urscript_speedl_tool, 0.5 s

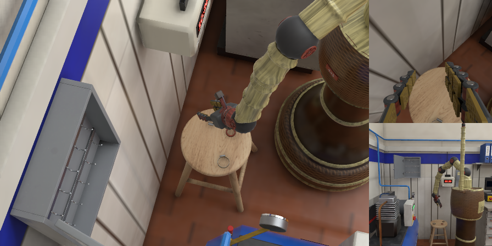R -25 1858 775, -41 79 46, 82 10 56, 53. Camera 2594, -6 93 36, 100 6 0

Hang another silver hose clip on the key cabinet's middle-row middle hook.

speedl(in_tool([-0.063, 0.101, 0.205, -0.20, -0.23, 0.11]), a=5)
rq_move(148)
